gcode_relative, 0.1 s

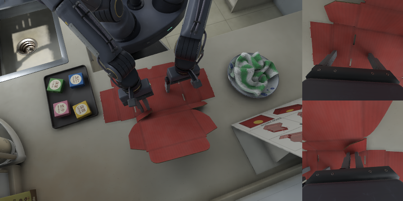R 460 -323 37, 42 5 -91, -34 -92 -21, 14. L 470 -145 16, 10 -4 -99, -34 -94 0, 100. Base. Camera 659 -453 748, -27 22 -94, 63 78 0

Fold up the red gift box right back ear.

T1 G91 G1 X-5.1 Y-0.4 Z9.2 A0.0 B1.3 C0.5 S13.7
